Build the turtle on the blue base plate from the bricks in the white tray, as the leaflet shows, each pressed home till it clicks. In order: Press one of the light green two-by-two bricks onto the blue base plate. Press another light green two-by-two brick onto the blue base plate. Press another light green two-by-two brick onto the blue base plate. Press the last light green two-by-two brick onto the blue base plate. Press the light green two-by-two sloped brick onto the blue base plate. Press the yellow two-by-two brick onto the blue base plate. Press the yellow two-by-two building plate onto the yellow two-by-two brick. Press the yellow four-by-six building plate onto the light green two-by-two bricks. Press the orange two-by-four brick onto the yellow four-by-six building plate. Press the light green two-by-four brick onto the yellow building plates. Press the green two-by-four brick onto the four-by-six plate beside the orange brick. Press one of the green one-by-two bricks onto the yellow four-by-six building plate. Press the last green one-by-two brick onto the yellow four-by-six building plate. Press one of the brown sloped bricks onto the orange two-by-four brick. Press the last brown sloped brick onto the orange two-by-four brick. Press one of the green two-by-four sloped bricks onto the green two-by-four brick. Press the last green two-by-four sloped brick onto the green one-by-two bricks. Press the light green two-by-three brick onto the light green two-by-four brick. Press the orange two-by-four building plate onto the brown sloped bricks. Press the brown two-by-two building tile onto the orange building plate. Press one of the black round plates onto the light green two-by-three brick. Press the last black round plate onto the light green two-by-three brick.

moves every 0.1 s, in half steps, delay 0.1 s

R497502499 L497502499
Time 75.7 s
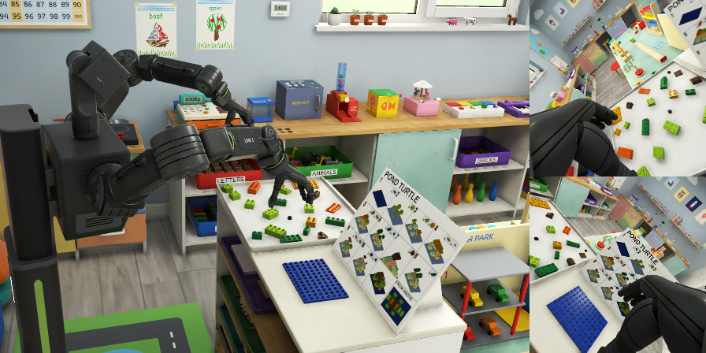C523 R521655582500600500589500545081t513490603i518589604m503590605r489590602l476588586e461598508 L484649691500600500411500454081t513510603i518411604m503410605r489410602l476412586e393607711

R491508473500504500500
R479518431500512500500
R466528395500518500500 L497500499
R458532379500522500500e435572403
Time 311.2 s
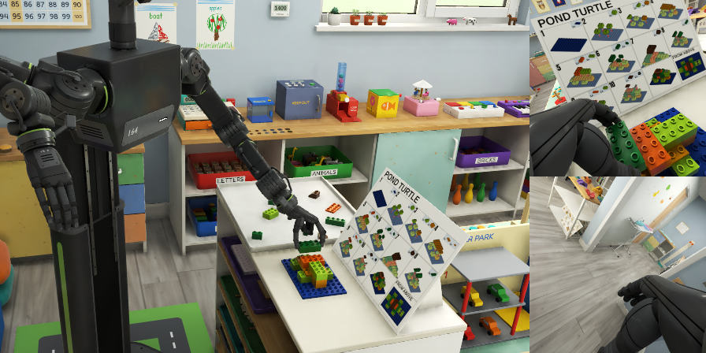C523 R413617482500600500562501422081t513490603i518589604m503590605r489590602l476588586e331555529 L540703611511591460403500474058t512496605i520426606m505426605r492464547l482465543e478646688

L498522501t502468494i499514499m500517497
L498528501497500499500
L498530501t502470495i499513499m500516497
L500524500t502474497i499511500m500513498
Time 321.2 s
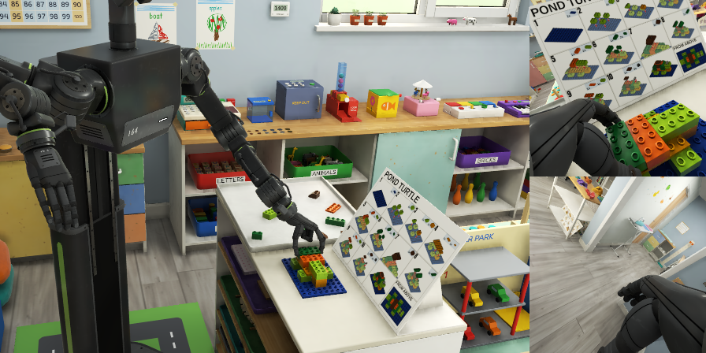C523 R413617482500600500562501422081t513490603i518589604m503590605r489590602l476588586e331555529 L540709612511592461403501474059t513496604i520425605m505425605r492463547l482465543e477648686

L498506501t501480499m500511499
L498508501t501478498i500510500m500512498
Lt501477498
Lt501476498i499511500m500513498
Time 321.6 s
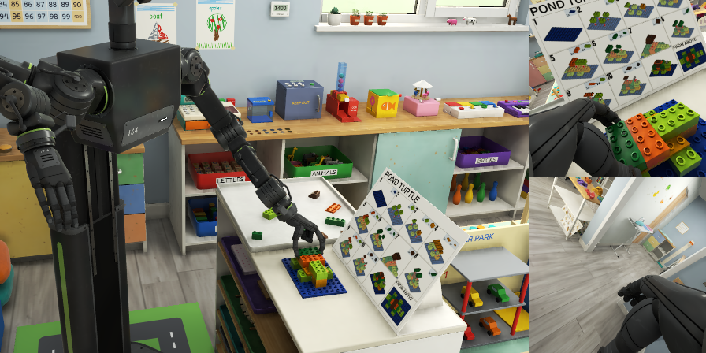C523 R413617482500600500562500422081t513490603i518589604m503590605r489590602l476588586e331555529 L540709612511592461403501474058t513496604i520425605m505425605r492463547l482465543e477648686

hold
Lt501477498i499510500
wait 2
Lt500489500i500505501m500506500
Lt499500500i499500500m500501500
Lt500501500i500499500m500499500
Lt500502500i500499500m500499500
Lt500502500i500498500m500498500
Lt500502500i500498500m500498500
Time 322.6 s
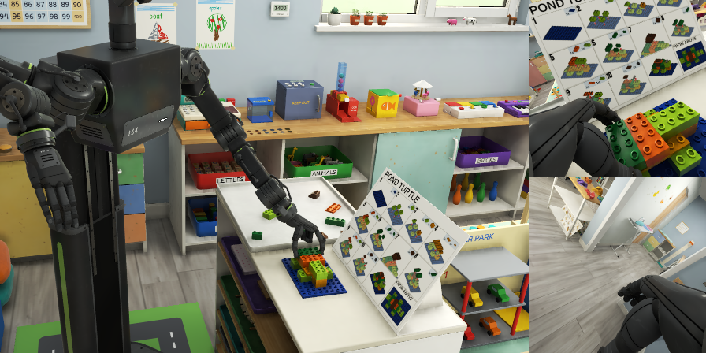C523 R413617482500600500562501422081t513490603i518589604m503590605r489590602l476588586e331555529 L540710612511592461403501474063t513498604i520423605m506423605r492463547l482465543e477648686

Lt500505500i500495500m500494500r500501503l500501503
Li500496500m500496500
L501502502r500502506l501502505
Lr500500503l500500503
Lr500499503l500500502
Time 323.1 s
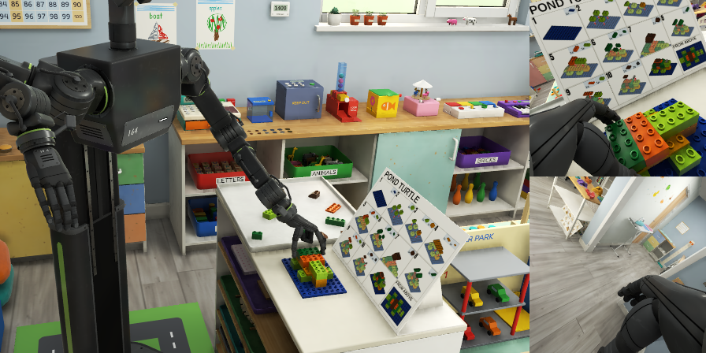C523 R413617482500600500562501422081t513490603i518589604m503590605r489590602l476588586e331555529 L540710612511592461403501474072t513503604i520418605m506418605r492465549l482466545e477648686

Lr500500502l500500501
Ll500500501
L498500501l500500501
L498494501r500501501l500500501
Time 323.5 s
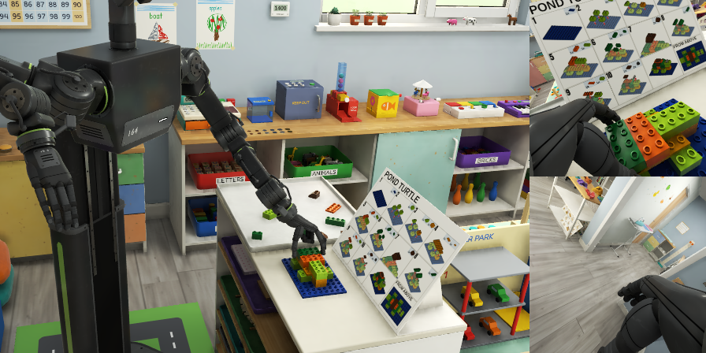C523 R413617482500600500562501422081t513490603i518589604m503590605r489590602l476588586e331555529 L540710612511592461403501474073t513504604i520418605m506418605r492465554l482466548e477648686

L498486501r500501502l501501502
L500482500506502498500
L500484500515508494500
L499488498524514490500
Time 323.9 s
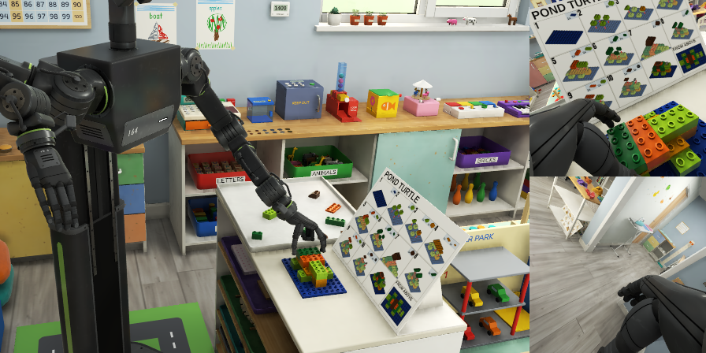C523 R413617482500600500562501422081t513490603i518589604m503590605r489590602l476588586e331555529 L540707612511592463403502475073t513504604i520418605m506418605r492466556l482467550e478648686

L497492499529518486500
L497492499530520484500
L497492499532520483500
L497490497529520482500
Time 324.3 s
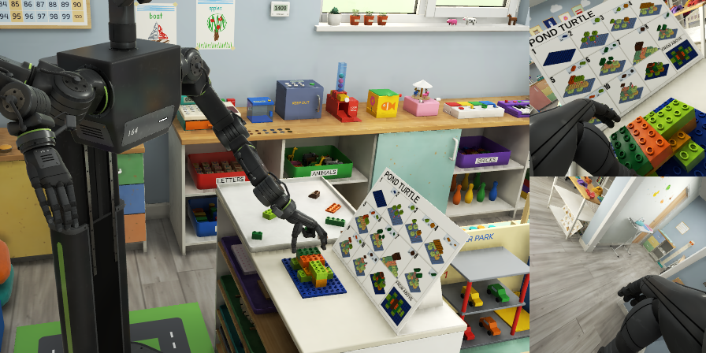C523 R413617482500600500562501422081t513490603i518589604m503590605r489590602l476588586e331555529 L540706612516596477402513486073t513504604i520418605m506418605r492466556l482467550e479647685

L497490497529518482500e513494495
L497488499529518480500
L496484500526518479500
L496484502521516483500
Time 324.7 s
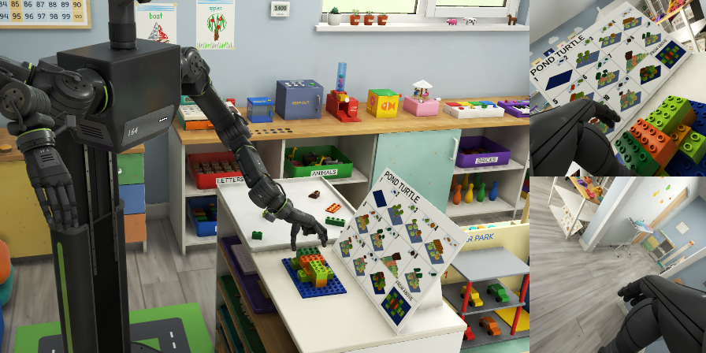C523 R413617482500600500562501422081t513490603i518589604m503590605r489590602l476588586e331555529 L540704612525597492403525500073t513504604i520418605m506418605r492466556l482467550e481647684

L498488501513510488500
hold
hold
L498502501
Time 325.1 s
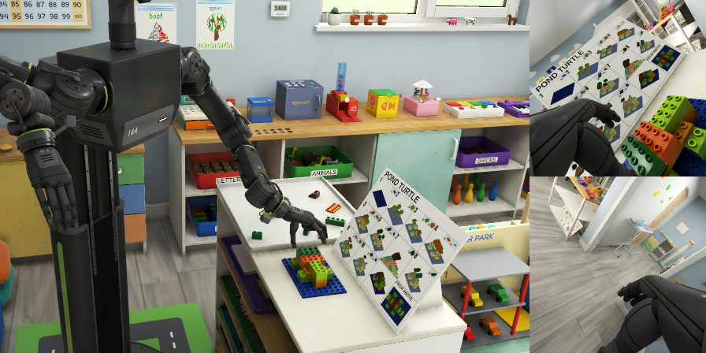C523 R413617482500600500562501422081t513490603i518589604m503590605r489590602l476588586e331555529 L540701612531595498405531508073t513504604i520418605m506418605r492466556l482467550e481646684

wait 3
Lt504497501i500498499m500499500
Lt527481500i500490497m500492500r500501504l500500501
Lt546458489i501473487m499479498r499494526l499500512
Lt543438473i502468480m498462487r494460544l494482533
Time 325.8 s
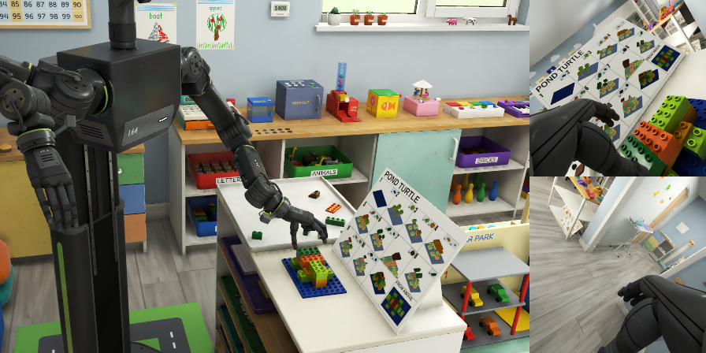C523 R413617482500600500562501422081t513490603i518589604m503590605r489590602l476588586e331555529 L540701612531595497405531508069t530494606i520411604m506413605r492467559l482468551e481647684

Lt514431461i502476483m498467485r495422528l486446530
Lt491448467m499479487r495423502l484434510
Lt483471482i500494494m500491492l488452492
Lt492491494i499500500m500498497
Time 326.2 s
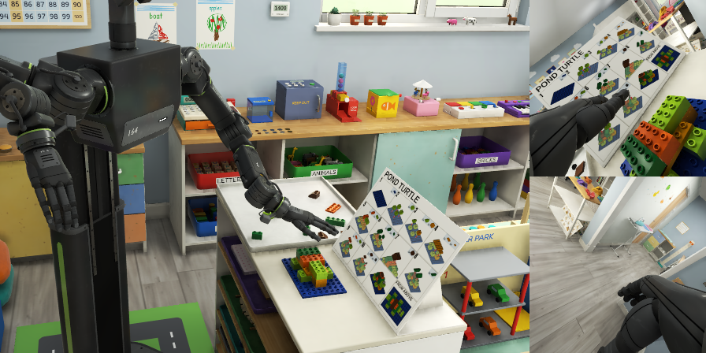C523 R413617482500600500562501422081t513490603i518589604m503590605r489590602l476588586e331555529 L540701612531595497405531508029t556421567i522382585m504376590r486390592l468411583e481647684

Lt496504504i494518514m499517511r500504503l499497497
Lt493517510i491546524m499557515r502541514l501514507
Lt484529510i494568519m501582487r504575496l509549506
Lt475537501i498561506m502567465r505570468l515562482
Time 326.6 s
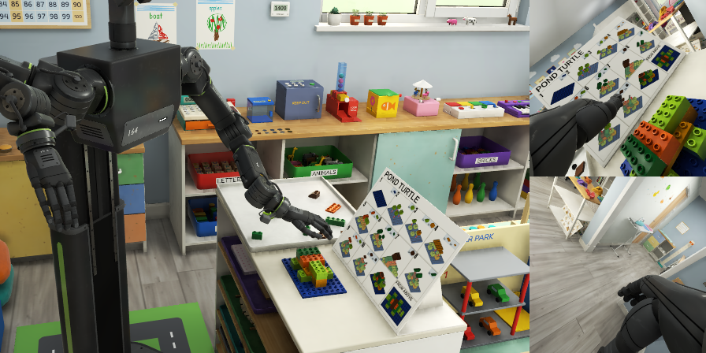C523 R413617482500600500562501422081t513490603i518589604m503590605r489590602l476588586e331555529 L540701612531595497405531508001t546426572i515411604m503413605r487410600l467411582e481647684

Lt477530495i501536498m503532464r505539456l512546467
Lt484520495m501507482l508517472
Lt492509498m500502494
Lt497502498i500502499m500500495r500501497l501500495
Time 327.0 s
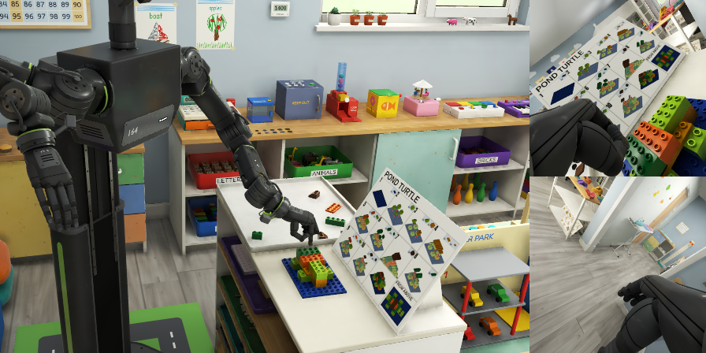C523 R413617482500600500562501422081t513490603i518589604m503590605r489590602l476588586e331555529 L540701612531595497405531508000t521461571i514457605m505464566r491466558l481467555e481647684

L501506502t498501498l500500496
L501514502t499501498r500500499
L501522502t498501498
L498526501500502500500
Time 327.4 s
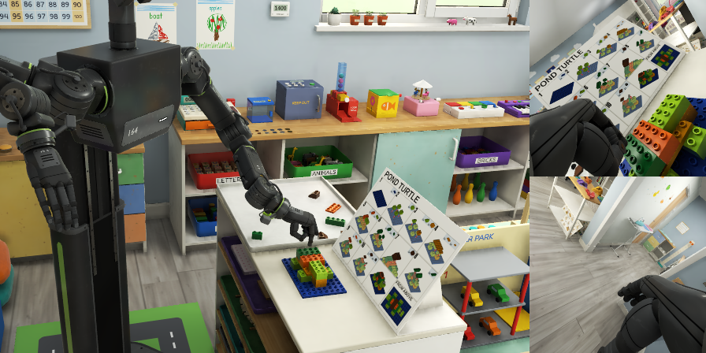C523 R413617482500600500562501422081t513490603i518589604m503590605r489590602l476588586e331555529 L540702612531595497405531508000t519462568i514459604m505463562r491466556l481467551e481647684

L498526501
L498522501
L499518503
L499516503
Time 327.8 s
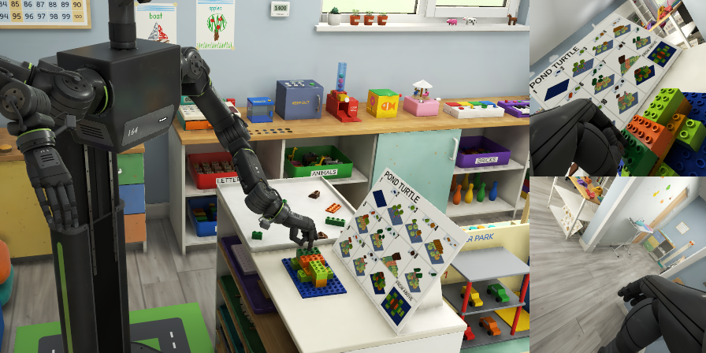C523 R413617482500600500562501422081t513490603i518589604m503590605r489590602l476588586e331555529 L540706612531595497405531509000t518463567i514459604m505463562r491466555l481467550e480648683

L499518503i499497501
L499522503
L501528502
L501532502
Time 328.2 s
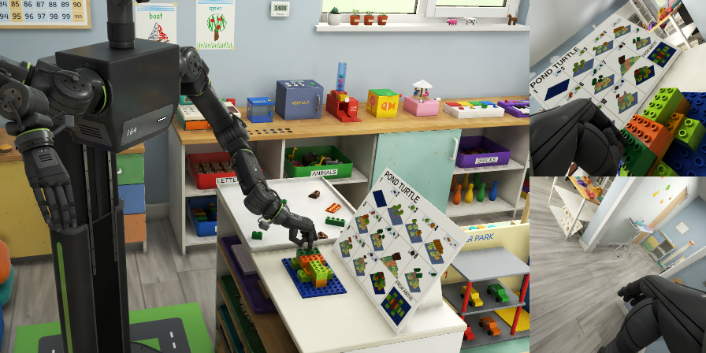C523 R412617482500600500562500422081t513490603i518589604m503590605r489590602l476588586e331555529 L540707612532595497406532509000t518463567i514458605m505463562r491466555l481467550e480648683

L503534501
L503538501
L505538502i500499500
Li500501500
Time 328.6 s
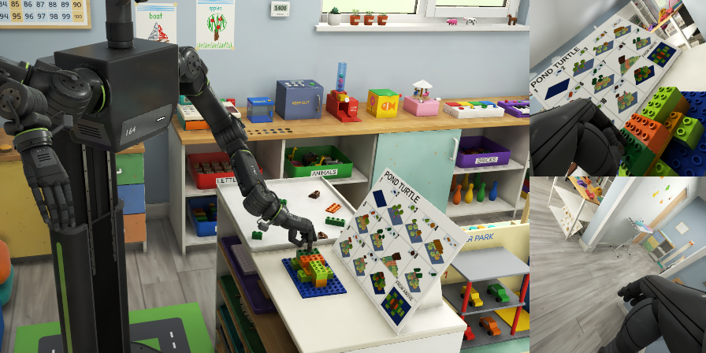C523 R411617482500600500562500422081t513490603i518589604m503590605r489590602l476588586e331555529 L539707612533594496406533508000t518463567i514458605m505463562r491466555l481467550e479649682

L505532502i500499500
L508508499501500502500i501505498
hold
L506506500500500500500
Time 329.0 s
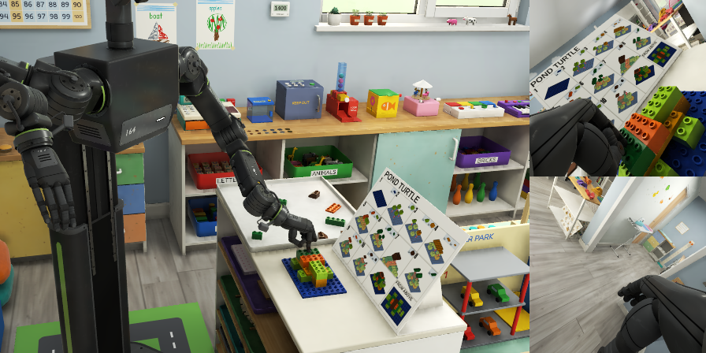C523 R412617482500600500562500422081t513490603i518589604m503590605r489590602l476588586e332555529 L540707612533594496406533508000t518463567i515460604m505463562r491466555l481467550e479649682

Li501503499
hold
Li500502499
L500506500i500501500
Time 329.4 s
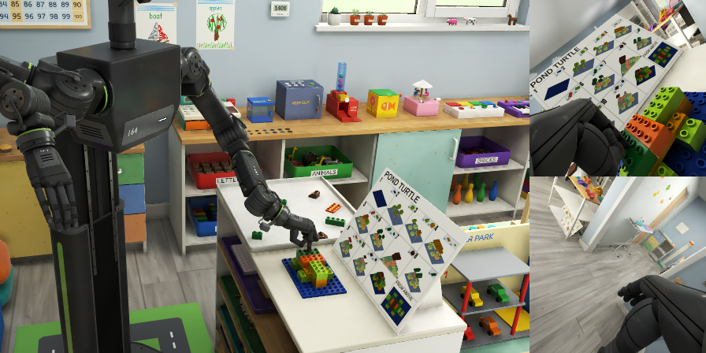C523 R413617482500600500562500422081t513490603i518589604m503590605r489590602l476588586e331555529 L541707612533594496406533508000t517463567i515462604m505463562r491466555l481467550e479649683

L501504502
L499500503502500504500i500499500
L494496502502500506500
L495482509502500506500
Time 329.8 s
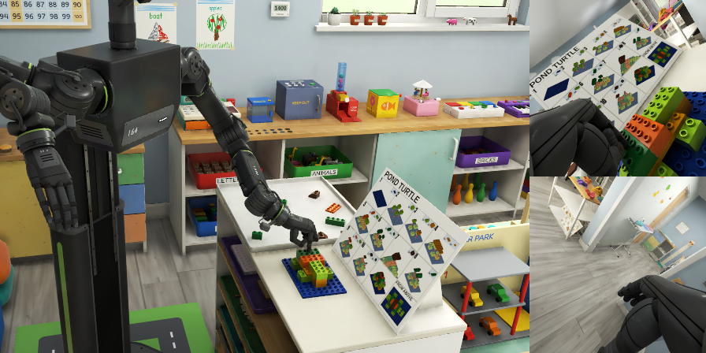C523 R413617482500600500562501422081t513490603i518589604m503590605r489590602l476588586e331555529 L540707612532595497406532509000t517463567i515462604m505463562r491466555l481467550e479649683

L497466520i499496501
L500466522
L500478515
Li500499501
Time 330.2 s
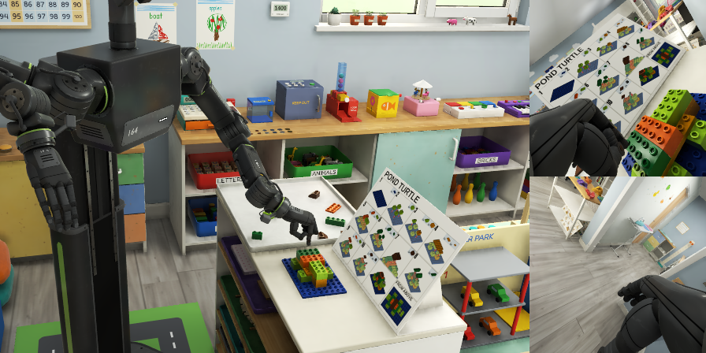C523 R413617482500600500562501422081t513490603i518589604m503590605r489590602l476588586e331555529 L540703614530595498405530509000t517463567i515462604m505463562r491466555l481467550e480646686

hold
hold
Lt500500501i499498501
Lt500500510i499489503
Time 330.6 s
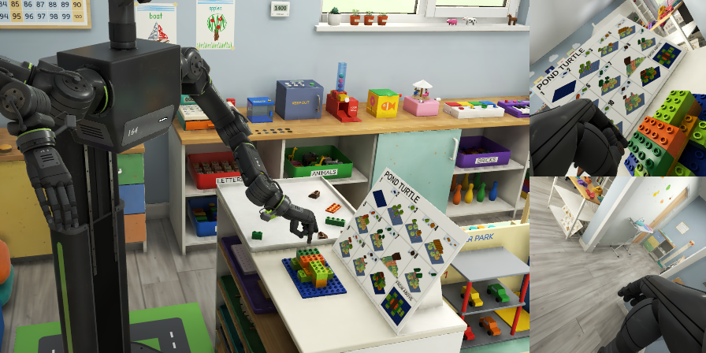C523 R413617482500600500562501422081t513490603i518589604m503590605r489590602l476588586e331555529 L540701615530595498405530509000t518463567i515461604m505463562r491466555l481467550e480646687

Lt498510528i498473504
Lt496533535i498460500l501500500
Lt496543525i499462496
Lt497537509
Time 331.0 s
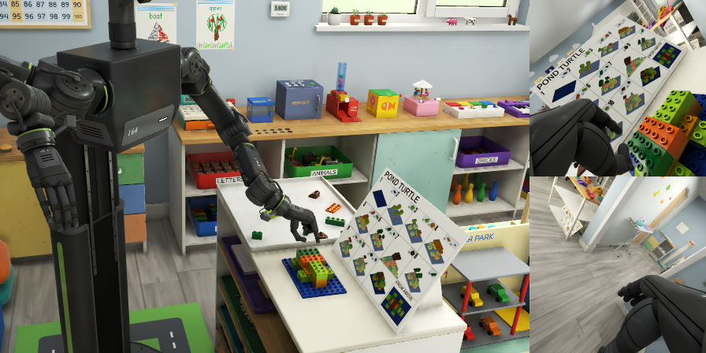C523 R413617482500600500562501422081t513490603i518589604m503590605r489590602l476588586e331555529 L540701615530595498405530509022t515481601i512428608m505463562r491466555l481467550e480646687

Lt499521499
hold
hold
hold
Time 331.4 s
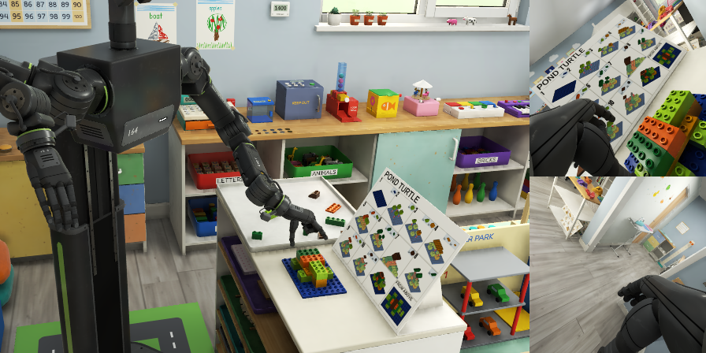C523 R413617482500600500562501422081t513490603i518589604m503590605r489590602l476588586e331555529 L540701615530595498405530509060t513510603i512411603m505463562r491466555l482467550e480646687

L500500511498486505500t500493502i500507502
L500498522493472509500t500487502i500514502
L501498530491462510500t500484501i500517501
L500500532489458511500t500488500i500513500e495506493
L501500534489456511500t500490500i500505500
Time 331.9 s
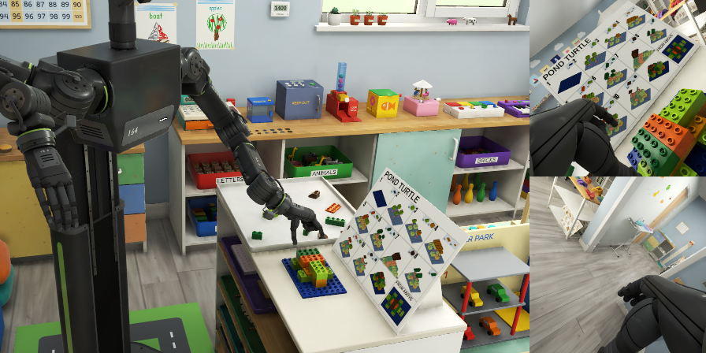C523 R413617482500600500562501422081t513490603i518589604m503590605r489590602l476588586e331555529 L540701617527596498404527496042t513498605i512424605m505463562r491466555l482467550e480646686

L501500534489456509500t500495500i500505500
L501500534489458509500t500495500i501506500e480516489
L502500532488458507500t501483497i502519497m500500498r500500498l501500498e439546471
L502500536488458507500t500499500i500501500m500500501r501500500l501500500e404566450
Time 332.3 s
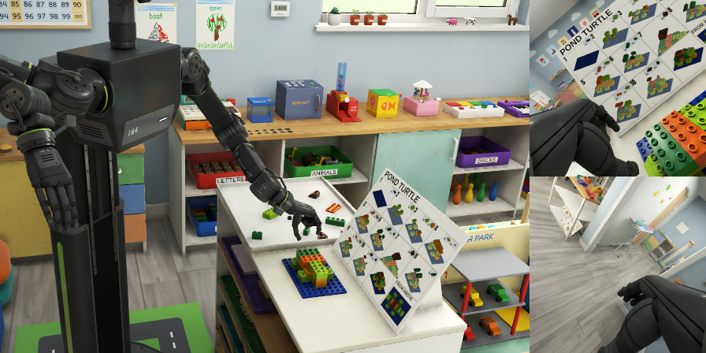C523 R413617482500600500562501422081t513490603i518589604m503590605r489590602l476588586e331555529 L540701623522598497406520471028t513489605i513433605m505463562r491466555l482467550e478648685

L500502543487456505500m500500501r500500501e391572432
L498504548489456505500t499507501r500500501e398560423
L499504550489456505500e413546419
L499506550488456503500e428534419
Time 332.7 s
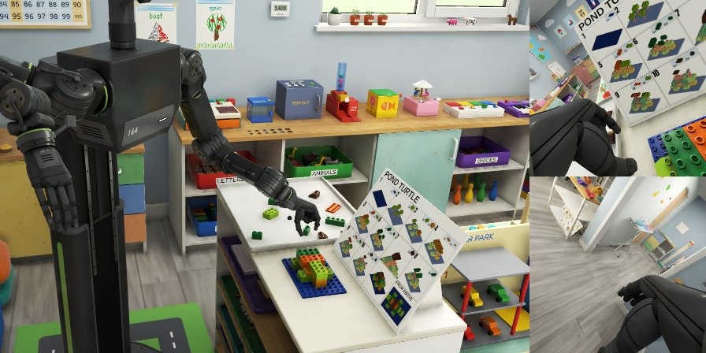C523 R413617482500600500562501422081t513490603i518589604m503590605r489590602l476588586e331555529 L541700629518598494416513447025t513487605i513435605m505463563r492466556l482467550e462659676

L499506552487456501500e443526424
L500504554487456501500e454518430
L499504556487456501500e466514436
L500504563487456499500e476508445
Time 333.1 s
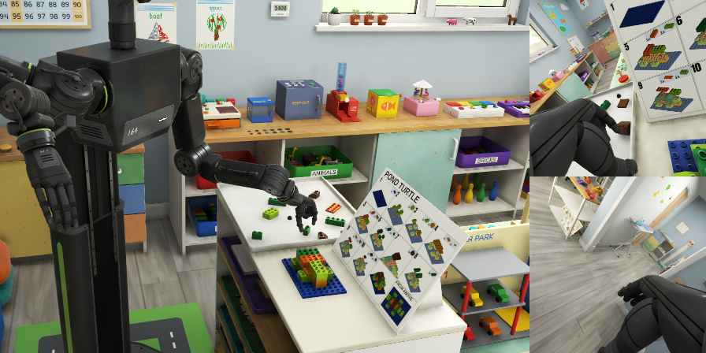C523 R413617482500600500562501422081t513490603i518589604m503590605r489590602l476588586e331555529 L541700637518598491432506427026t512487605i513434605m505463563r492466556l482467550e451664663

L500504569487456499500e482506456
L500506580488458496500
L500508586490462496500
L501512582492472497500
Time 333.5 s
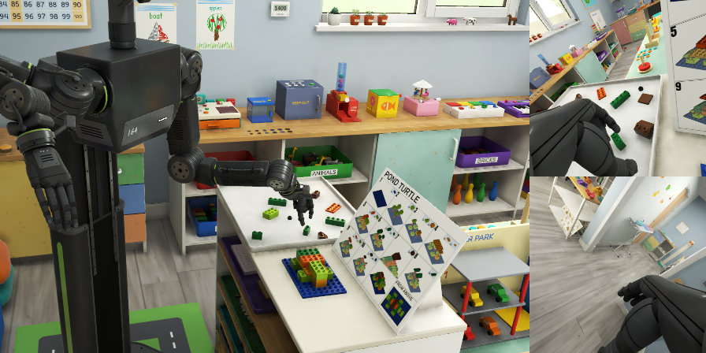C523 R413617482500600500562501422081t513490603i518589604m503590605r489590602l476588586e331555529 L541701648521597487452499412026t512487605i513434605m505463563r492466556l482467550e448665656

L502516568495482498500
L501514545497490499500
hold
L499504509
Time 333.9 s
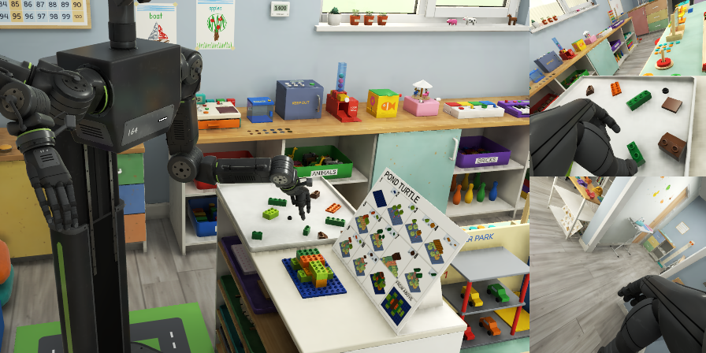C523 R413617482500600500562500422081t513490603i518589604m503590605r489590602l476588586e331555529 L541703660524596486464496407026t512487605i513434605m505463563r492466556l482467550e447665658

hold
hold
hold
L508524499
L514544497502500499500
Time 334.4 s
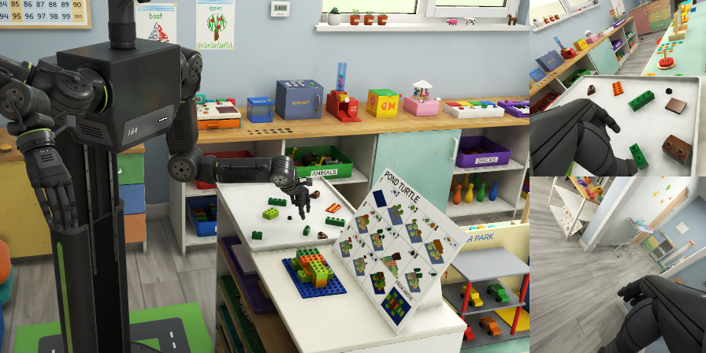C523 R413617482500600500562501422081t513490603i518589604m503590605r489590602l476588586e331555529 L541703661525596487465496406026t512487605i513434605m505463563r492466556l482467550e447665658

L514556497
L507554497
L502544499
L498534501
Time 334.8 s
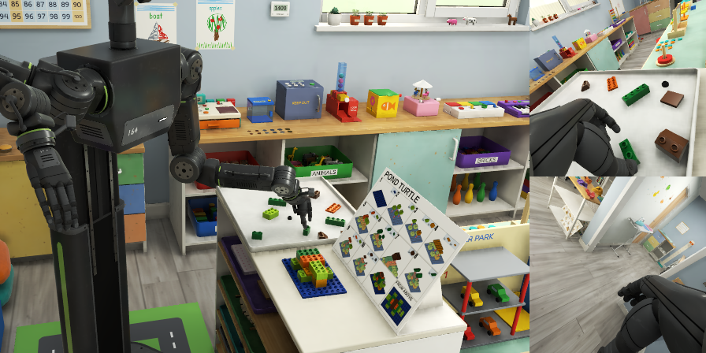C523 R413617482500600500562501422081t513490603i518589604m503590605r489590602l476588586e331555529 L543710660525596488465497406026t512487605i513434605m505463563r492466556l482467550e449665656

L498524501500500500500
L499516503
hold
L501506502
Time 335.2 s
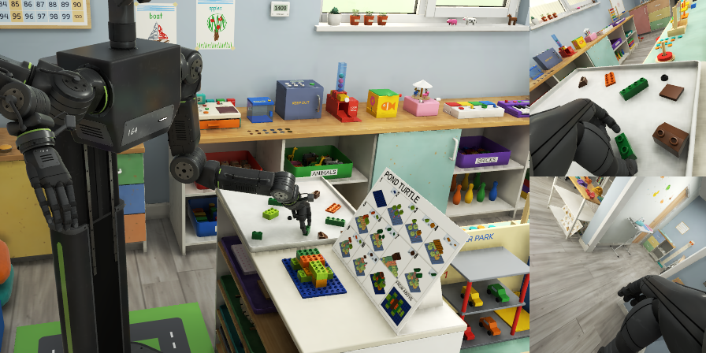C523 R413617482500600500562501422081t513490603i518589604m503590605r489590602l476588586e331555529 L543715660525596488465497406026t512487605i513434605m505463563r492466556l482467550e449665656

hold
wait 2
Lt500496500i500503500
Lt500494500i500505500
Lt500494500
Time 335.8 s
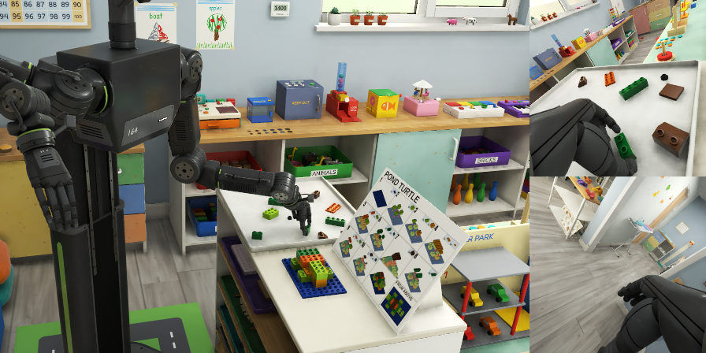C523 R413617482500600500562501422081t513490603i518589604m503590605r489590602l476588586e331555529 L543715660525596488465497406024t513486605i513436605m505463563r492466556l482467550e449665656

Lt500495500i500504500
Lt500495500i500504500
Lt500498500i500504500
Lt500497499m500500499
Lt501492498i501508498m500500498r500500498l500500498
Lt501488497i501511497m500500497
